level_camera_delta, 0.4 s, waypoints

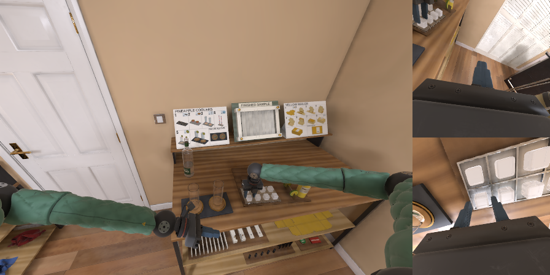R 269 751 548, 0 100 0, 100 0 7, 44. L 39 610 271, 94 35 -2, 9 -31 -95, 0. Base. Camera 802, 0 52 86, 100 0 0

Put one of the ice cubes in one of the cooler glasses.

R501509500500500500475 L500500500500500500501 B500500500
